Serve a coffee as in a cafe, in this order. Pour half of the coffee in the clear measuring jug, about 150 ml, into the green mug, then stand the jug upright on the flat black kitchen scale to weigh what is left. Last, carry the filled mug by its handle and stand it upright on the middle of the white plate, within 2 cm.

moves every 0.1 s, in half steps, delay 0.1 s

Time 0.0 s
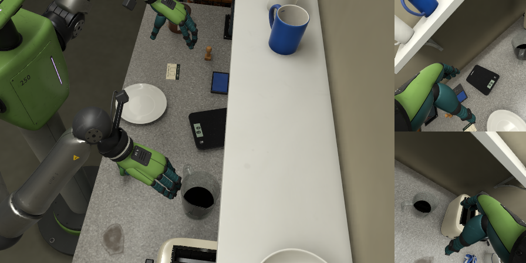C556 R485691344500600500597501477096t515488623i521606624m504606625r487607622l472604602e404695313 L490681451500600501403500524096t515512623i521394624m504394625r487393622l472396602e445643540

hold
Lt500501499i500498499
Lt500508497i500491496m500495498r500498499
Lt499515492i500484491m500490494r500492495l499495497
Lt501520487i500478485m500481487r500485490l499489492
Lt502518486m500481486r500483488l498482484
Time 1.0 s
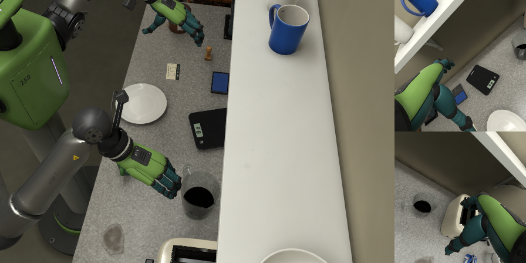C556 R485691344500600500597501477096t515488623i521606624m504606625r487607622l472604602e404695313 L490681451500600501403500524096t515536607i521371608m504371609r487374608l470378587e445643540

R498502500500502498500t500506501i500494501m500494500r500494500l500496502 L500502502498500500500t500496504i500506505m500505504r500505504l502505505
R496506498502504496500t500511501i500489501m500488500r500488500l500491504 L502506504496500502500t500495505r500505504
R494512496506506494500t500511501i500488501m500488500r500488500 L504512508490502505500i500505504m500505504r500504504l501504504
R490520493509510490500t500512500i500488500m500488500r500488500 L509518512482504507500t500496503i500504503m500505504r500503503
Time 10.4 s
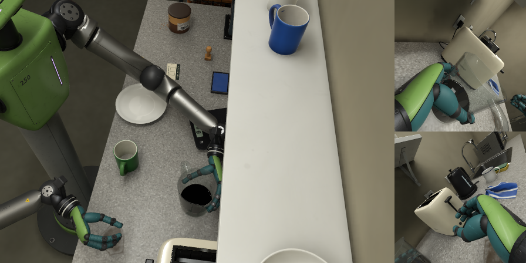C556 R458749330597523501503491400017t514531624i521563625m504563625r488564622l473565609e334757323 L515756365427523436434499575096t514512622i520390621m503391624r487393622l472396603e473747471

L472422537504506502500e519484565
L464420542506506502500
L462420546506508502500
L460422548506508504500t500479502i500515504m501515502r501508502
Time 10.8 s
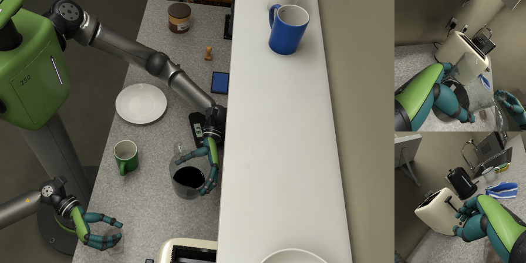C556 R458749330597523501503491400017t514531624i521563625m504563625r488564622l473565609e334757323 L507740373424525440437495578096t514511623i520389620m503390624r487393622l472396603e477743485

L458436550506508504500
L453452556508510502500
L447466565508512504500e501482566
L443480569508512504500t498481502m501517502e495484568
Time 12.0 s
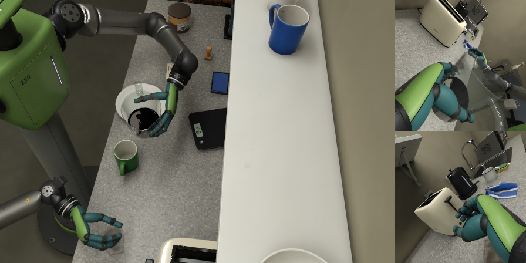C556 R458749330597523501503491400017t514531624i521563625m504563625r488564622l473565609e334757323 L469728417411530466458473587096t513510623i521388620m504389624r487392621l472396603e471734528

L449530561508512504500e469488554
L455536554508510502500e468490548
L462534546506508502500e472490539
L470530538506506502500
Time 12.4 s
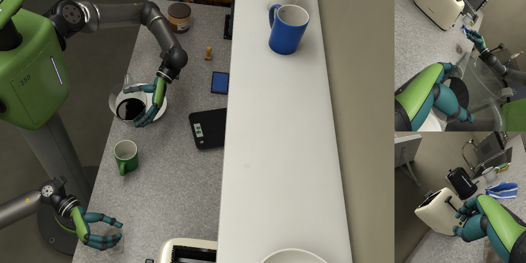C556 R458749330597523501503491400017t514531624i521563625m504563625r488564622l473565609e334757323 L457735430408531475465466587096t513510623i521388620m504389624r487392621l472396603e464731541

L481520525504504502500
L489512513502504500500t499483502m501518502
L494504506
hold
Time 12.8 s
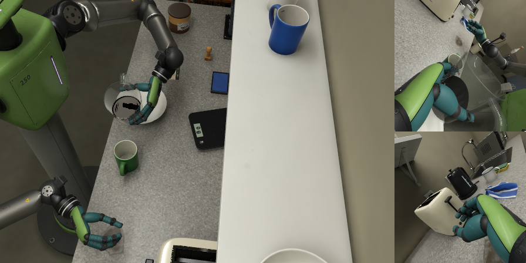C556 R458749330597523501503491400017t514531624i521563625m504563625r488564622l473565609e334757323 L453739435407531479468464588096t513510623i521388620m504389624r487392621l472396603e460729546

hold
hold
L500500498504500502500t500483502i500518505r501511503
L500502498508500502500
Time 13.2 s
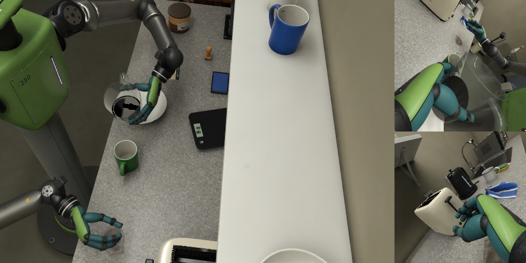C556 R458749330597523500503491400017t514531624i521563625m504563625r488564622l473565609e334757323 L453739435407531479468464588096t513510623i521388620m504389624r487392621l472396603e460729546

L502504496516500503500
L502506494524500503500
L502508494528500503500
L500508492532500504500
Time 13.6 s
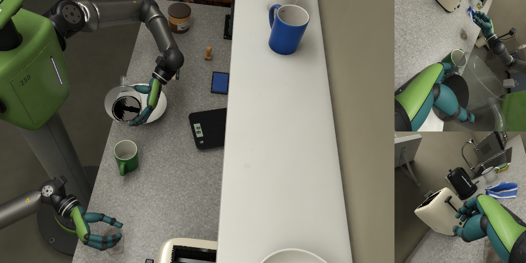C556 R458749330597523500503491400017t514531624i521563625m504563625r488564622l473565609e334757323 L453741434407531483469451581096t513510623i521388620m504389624r487392622l472396603e463729543

L499508490532500504500
L501508490532500502500
L501506490530500502500
L501504488526500503500
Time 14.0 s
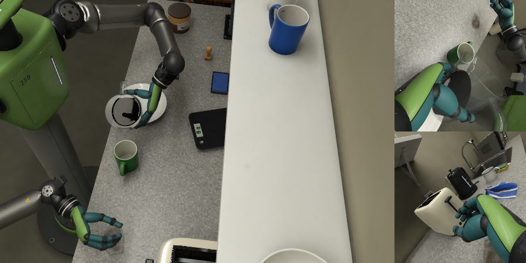C556 R458749330597523500503491400017t514531624i521563625m504563625r488564622l473565609e334757323 L454743433406532490470432567096t514510623i521388620m504389624r487392622l472396603e469728536

L499502488524500501500
L499500488522500501500
R500500500 L499498490518500501500
L502498492516500501500
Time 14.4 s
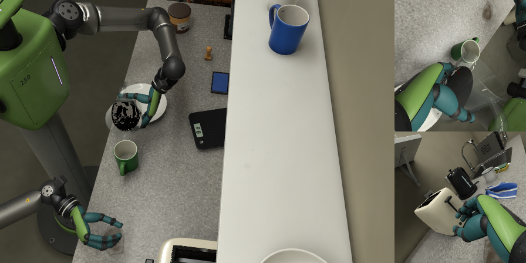C556 R458749330597523500503491400017t514531624i521563625m504563625r488564622l473565609e334757323 L453743430405531496471421554096t514510623i521388620m504389624r487392622l472396603e474728529

L502496496512500499500
L500492496508500500500
L500492496508500502500
L500494496508500502500
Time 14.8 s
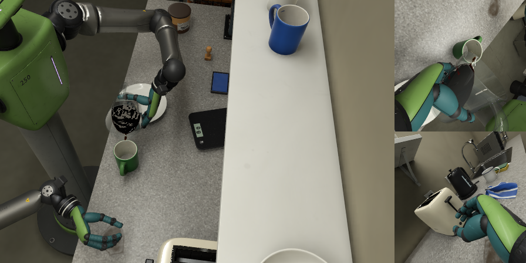C556 R458749330597523500503491400017t514531624i521563625m504563625r488564622l473565609e334757323 L454743430405531498471416546096t514510623i521388620m504389624r487392622l472396603e476727525

L500494496508502500500
L500492496510502499500
L502492496510500501500
L502492498508500502500
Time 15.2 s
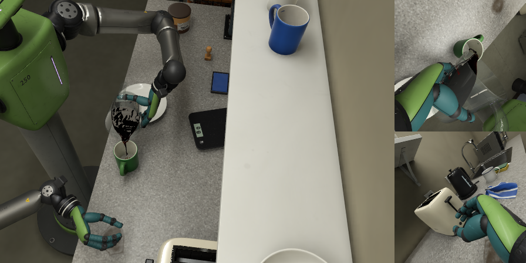C556 R458749330597523500503491400017t514531624i521563625m504563625r488564622l473565609e334757323 L454741429405531501472413540096t514510623i521388620m504389624r487392622l472396603e478726521

L500494498508500500500
L500494496508500500500
L500494496508500502500
L500494496508500502500
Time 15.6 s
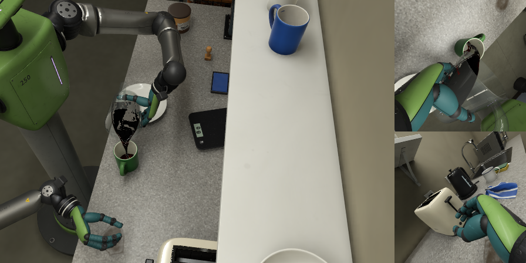C556 R458749330597523500503491400017t514531624i521563625m504563625r488564622l473565609e334757323 L454740428405530503472411535096t515510623i521388620m504389624r487392622l472396603e480724519

L500492496510500499500
L500492496508500500500
L500494498508500502500
L500496498506500502500
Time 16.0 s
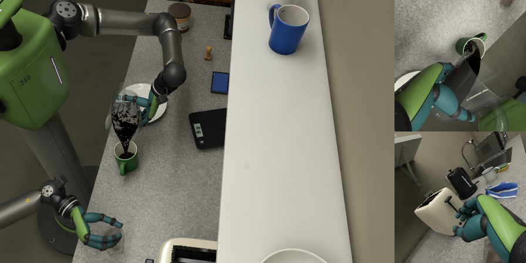C556 R458749330597523500503491400017t514531624i521563625m504563625r488564622l473565609e334757323 L454739428405530504473408529096t515510623i521388620m504389624r487392622l472396603e481723516

L500496498504500500500
hold
L500498500502500500500
Lt497482502m502517502
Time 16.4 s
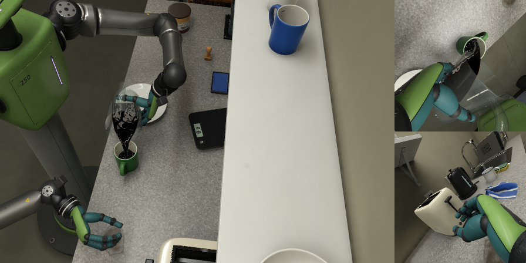C556 R458749330597523500503491400017t514531624i521563625m504563625r488564622l473565609e334757323 L454739427405529505473407527096t515510623i521388620m504390624r487393622l472396603e482723514

hold
hold
hold
hold
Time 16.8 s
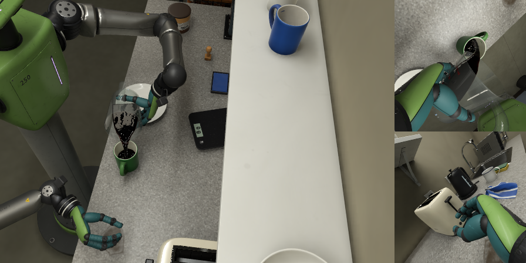C556 R458749330597523500503491400017t514531624i521563625m504563625r488564622l473565609e334757323 L454739427405529505473407526096t515510623i521388620m505390624r488393622l472396603e482723514

hold
hold
hold
hold
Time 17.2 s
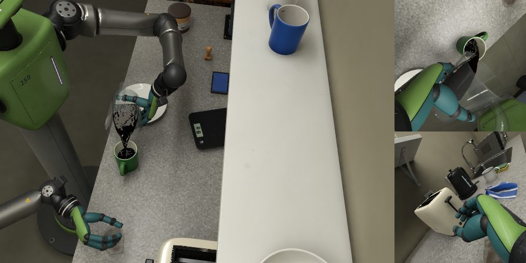C556 R458749330597523500503491400017t514531624i521563625m504563625r488564622l473565609e334757323 L454738427405529505473407526096t515510623i521388620m505390624r488393622l472396603e482723514

hold
hold
hold
hold
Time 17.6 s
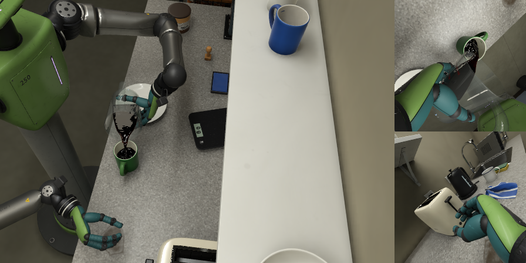C556 R458749330597523500503491400017t514531624i521563625m504563625r488564622l473565609e334757323 L454738427405529505473407526096t515510623i521388620m505390624r488393622l472396603e482723514

L500500500498500500500
L500502502494500500500
L500506506490500499500
L500510506484500499500
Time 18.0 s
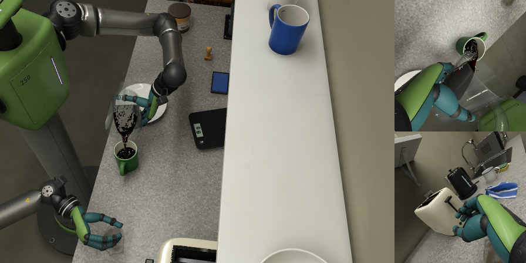C556 R458749330597523501503491400017t514531624i521563625m504563625r488564622l473565609e334757323 L454739428405530505473408529096t515510623i521388620m505390624r488393622l472396603e482723515

L500512508478500499500
L501512512474500499500
L501512514470500498500
L499510514468500498500
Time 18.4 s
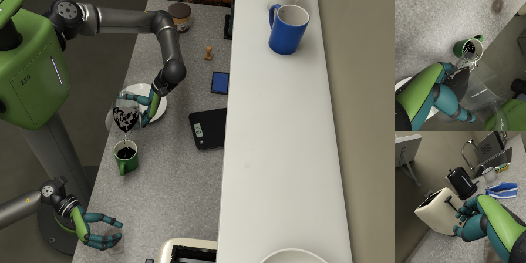C556 R458749330597523501503491400017t514531624i521563625m504563625r488564622l473565609e334757323 L454742429405531499472415545096t515510623i521388620m505390624r488393622l472396603e478726522

L499506514470500500500
L499502514474498499500
L501498512478498499500
L501498510482500499500
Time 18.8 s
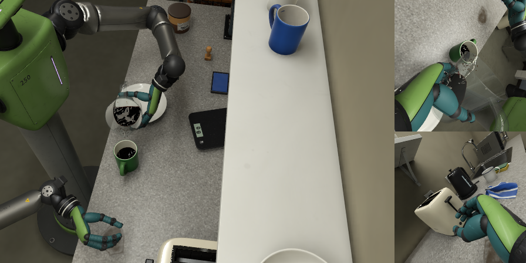C556 R458749330597523501503491400017t514531624i521563625m504563625r488564622l473565609e334757323 L453743432405532492471427562096t515510623i521388620m505390624r488393622l472396603e472729532

L500498506488500499500
L498498504492500500500
hold
hold
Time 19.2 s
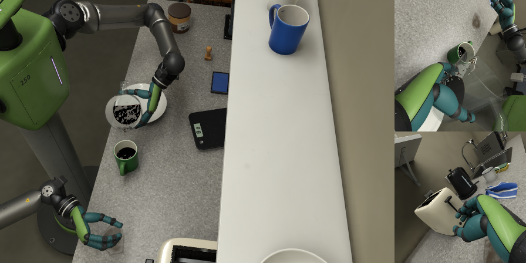C556 R458749330597523501503491400017t514531624i521563625m504563625r488564622l473565609e334757323 L453743433406531490470433568096t515510623i521388620m505390624r488393622l472396603e469729536

hold
hold
hold
L502498502498500500500
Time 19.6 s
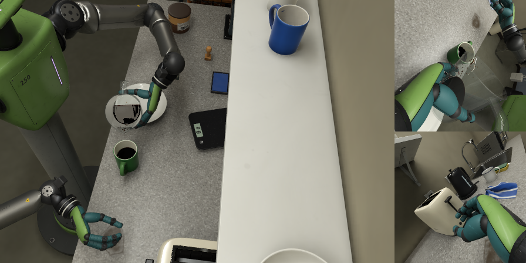C556 R458749330597523500503491400017t514531624i521563625m504563625r488564622l473565609e334757323 L453743433406531490471433568096t515510623i521388620m505390624r488393622l472396603e468729536

L502496502492500498500
L502492504486500497500
L502490508480500497500e485494523
L506488510474500497500e481494529
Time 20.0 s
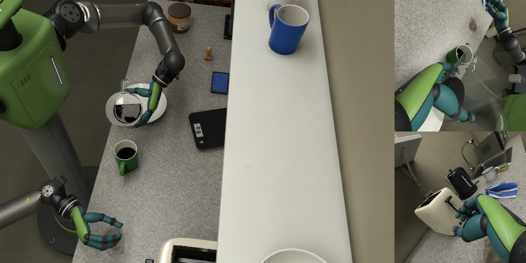C556 R458749330597523501503491400017t514531624i521563625m504563625r488564622l473565609e334757323 L454742434406532487470440574096t515510623i521388621m505390624r488393622l472396603e467729538

L511486511470500498500
L523488511470498496500
L539492510474494495500
L557498511478490495500
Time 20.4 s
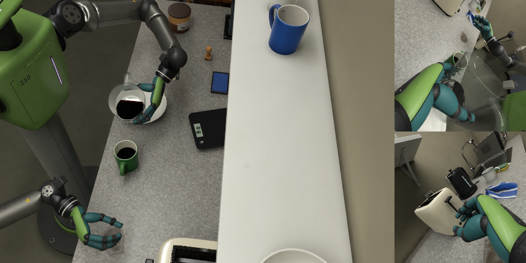C556 R458749330597523501503491400017t514531624i521563625m504563625r488564622l473565609e334757323 L458739436407531479467458585096t514510623i521389621m505390624r488393622l472396603e462729544

L573502510482486495500
L585504510486484497500
L592506507488482497500
L594508507490482497500
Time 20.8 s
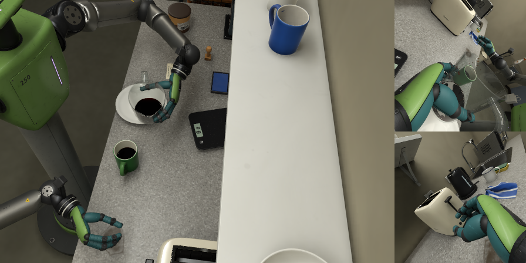C556 R458749330597523501503491400017t514531624i521563625m504563625r488564622l473565609e334757323 L475740438411530465457471585096t514510623i521389621m505390624r488393622l472396603e460730546

L594508507490482495500
L594506507488480495500e509508484
L595508509488480497500t498481502i500518505m500517502r501510502
L595508509490480497500
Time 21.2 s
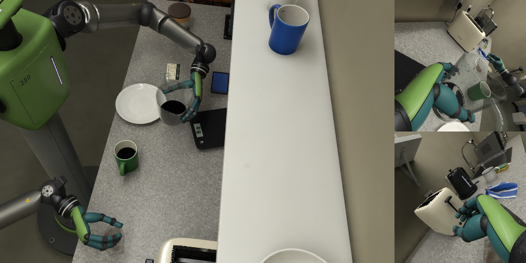C556 R458749330597523500503491400017t514531624i521563625m504563625r488564622l473565609e334757323 L496741439418530450444480580096t514510623i521389621m505390624r488393622l472396603e462733542

L596508507490480495500
L594506505490482495500
L594508505488482495500
L594510505488480497500
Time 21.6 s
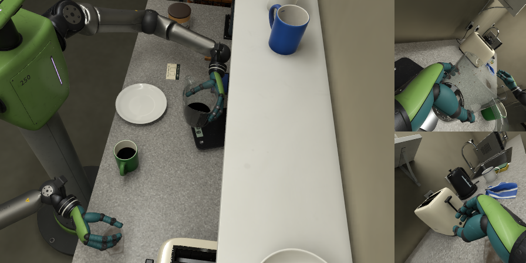C556 R458749330597523500503491400017t514531624i521563625m504563625r488564622l473565609e334757323 L518743440427527437433489573096t514510623i521389621m504390624r488393622l472396603e465736535

L592510507490480497500e524506457
L578518506492484496500e522504459
L562526503492488496500e518506459
L544534502494490496500
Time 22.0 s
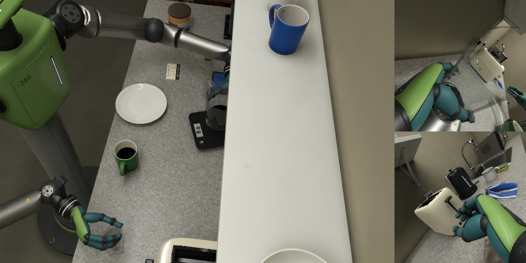C556 R458749330597523500503491400017t514531624i521563625m504563625r488564622l473565609e334757323 L537746442437524426423497564096t514511623i521389621m504390624r488393622l472396603e470738526

L526538501498494498500
L512536499
L504532500500498500500
L500524500
